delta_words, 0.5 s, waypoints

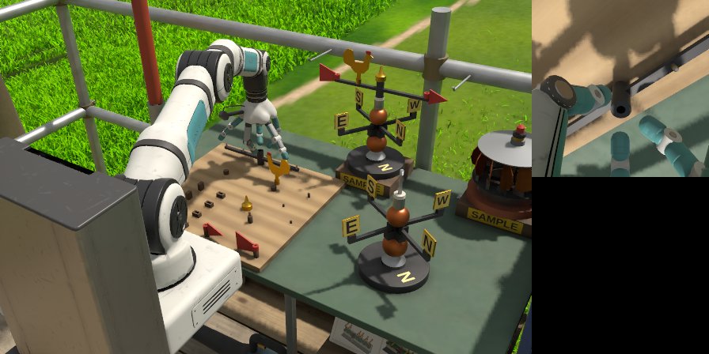R -57 823 1446, 0 100 0, 57 0 82, 36, tips 0 -26 147, 112 -37 129, 15 21 146, -16 21 147, -112 -36 129. Base. Camera 901, -3 54 84, 100 5 0

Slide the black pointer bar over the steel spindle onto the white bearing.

R down 21t500500500i500500500m500500500r500500500l500500500 B500500500
